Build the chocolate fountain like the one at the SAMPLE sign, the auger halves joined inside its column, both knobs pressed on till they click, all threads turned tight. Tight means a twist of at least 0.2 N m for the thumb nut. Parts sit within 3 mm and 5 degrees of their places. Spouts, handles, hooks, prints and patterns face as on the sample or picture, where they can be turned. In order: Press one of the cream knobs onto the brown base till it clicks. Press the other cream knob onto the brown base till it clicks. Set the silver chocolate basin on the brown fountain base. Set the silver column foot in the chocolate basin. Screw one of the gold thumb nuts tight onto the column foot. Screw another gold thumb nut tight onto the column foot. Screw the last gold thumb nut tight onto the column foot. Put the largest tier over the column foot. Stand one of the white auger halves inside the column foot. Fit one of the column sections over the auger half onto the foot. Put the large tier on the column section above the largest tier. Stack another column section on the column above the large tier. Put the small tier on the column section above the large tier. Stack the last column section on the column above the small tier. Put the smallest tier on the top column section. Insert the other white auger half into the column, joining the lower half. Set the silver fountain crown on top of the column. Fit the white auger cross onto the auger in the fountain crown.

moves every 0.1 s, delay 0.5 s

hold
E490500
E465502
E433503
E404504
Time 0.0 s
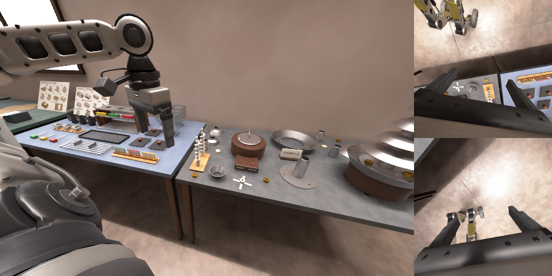C530 R615559247500600500578500437110e614516176 L466547331500600500423500564110e401504301 E539530

E391505
E397505
E421503
hold
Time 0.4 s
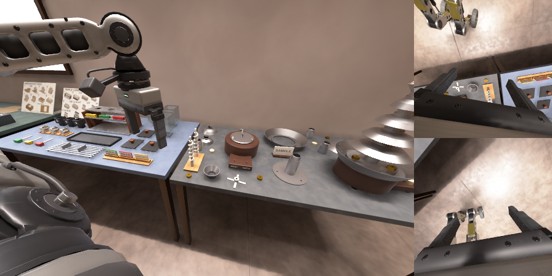C530 R612559261500600500585500447110e619516190 L453546326500600500415500553110e393504288 E532530

hold
hold
hold
hold
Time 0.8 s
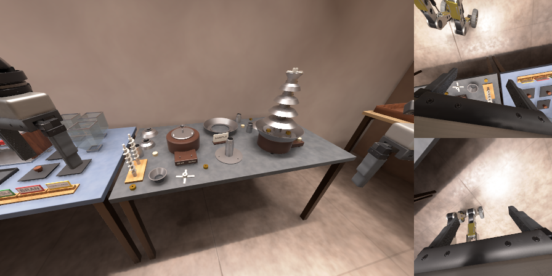C531 R585558309500600500600500492110e624515249 L414546294500600500400500509110e378504233 E505531

hold
hold
hold
L499501502501500500500
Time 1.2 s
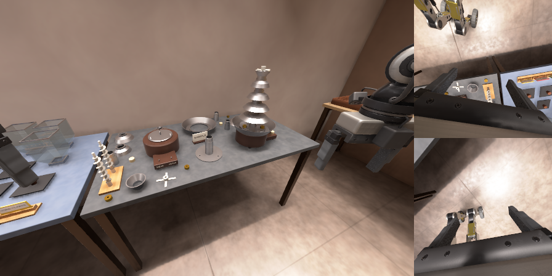C531 R581558312500600500600500496110e623515254 L411546291500600500400500505110e377504228 E503531

L498502506502500501500
L496504511504501502500
L494505516506501503500e501498502
L492506520507501504500e502495502
L490507524509502505500e501497504
L488507528511504506500e500499504
L486508532512505508500e500499505
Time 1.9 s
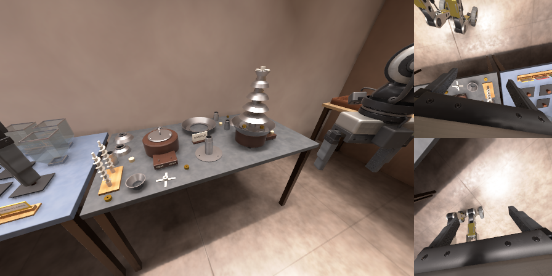C531 R581558312500600500600500496110e623515254 L410547294498600505400498506110e377504229 E503531

L484507535514506509500e501498506
L484506538515509510500e501498507
L484504540515511512500e501498508
L485503542516513514500e501498509
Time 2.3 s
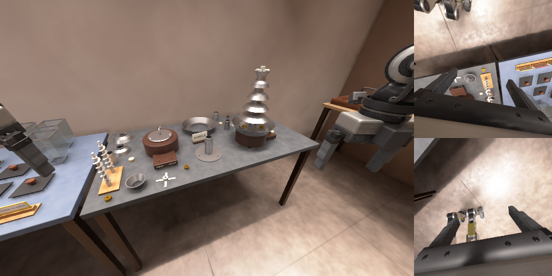C531 R581558312500600500600500496110e623515254 L406550304492598517401490508110e378503230 E503531

L488502543516516515500e501498509
L492501542515520516500e501499510
L497501540515523517500e501500510
L504501538514526519500e501499510
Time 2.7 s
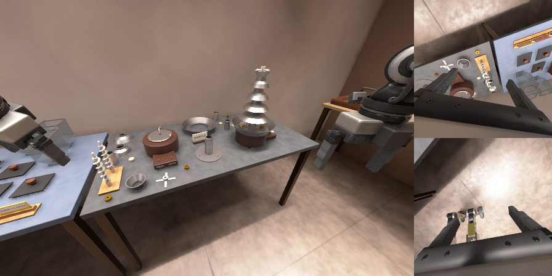C531 R581558312500600500600500496110e623515254 L399553320480590539406472517110e378502234 E503531

L512504534513529520500e501500512
L520506530512532519500e501501512
L529501527512534517500e501501511
L539488526515534514500e501502511
